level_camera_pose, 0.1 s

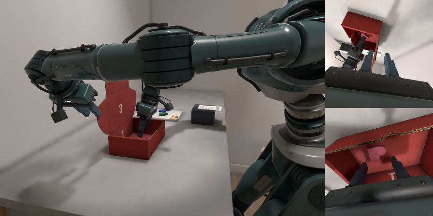R -75 314 799, -21 98 5, -26 -1 -97, 61. L -215 187 623, 23 70 67, -96 5 27, 28. Base. Camera 362, 0 27 96, 100 0 0
R481579450479598505474499403061 L446547406523570567404505527028 B500500500

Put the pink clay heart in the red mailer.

R484580449480598504474499403064
